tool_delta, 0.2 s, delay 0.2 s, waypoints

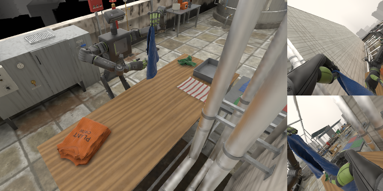R -37 663 1131, 36 13 92, 93 -9 -35, 40, tips 15 20 124, 21 74 125, 4 74 125, -13 75 122, -28 77 109. L 50 433 1233, -18 63 -76, 33 76 55, 0, tips 15 -41 125, 22 -53 126, 2 -46 125, -12 -46 121, -28 -49 109. Base. Camera 1113, -3 68 73, 100 4 0

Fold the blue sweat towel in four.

R500500500t500500500i500500500m500500500r500500500l500500500 L500500500500500500501t504468484i497521491m502508495r500499500l500499500 B501500500
